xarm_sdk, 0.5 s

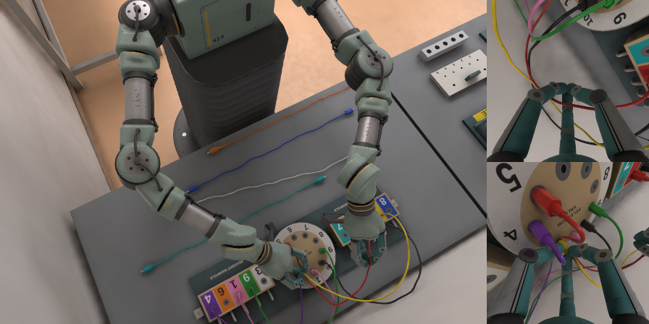R 746 -139 901, 55 49 -68, 52 43 74, 7, tips 0 -15 147, 8 4 143, -10 4 143. L 795 8 970, 71 -14 -69, -67 15 -72, 0, tips 0 6 147, 7 -5 147, -6 -4 148. Base. Camera 716 -299 1868, -30 17 -94, 48 88 0
right.set_servo_cartesian([746.3, -139.1, 900.7, 132.7, -1.1, 130.9])
right.set_gripper_position(41)
right.move_thumb(0.0, -15.0, 146.7)
right.move_index(7.8, 4.4, 142.9)
right.move_middle(-9.6, 3.8, 143.1)
left.set_servo_cartesian([795.2, 8.5, 970.0, -133.6, 0.8, -101.5])
left.set_gripper_position(0)
left.move_thumb(0.0, 6.0, 147.4)
left.move_index(7.2, -4.6, 147.1)
left.move_middle(-6.4, -4.4, 147.6)
base.move(0.0, 0.0, 0.0)

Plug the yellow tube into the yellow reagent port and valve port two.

right.set_servo_cartesian([746.2, -139.1, 901.1, 132.7, -1.0, 130.9])
right.set_gripper_position(0)
right.move_thumb(0.0, -14.2, 146.3)
right.move_index(-2.1, 3.2, 137.7)
right.move_middle(1.2, 3.4, 137.9)
left.set_servo_cartesian([772.6, 20.9, 995.9, -133.6, 0.8, -101.5])
left.move_thumb(0.0, 1.9, 145.1)
left.move_index(1.9, -1.7, 144.5)
left.move_middle(-0.4, -0.4, 143.7)
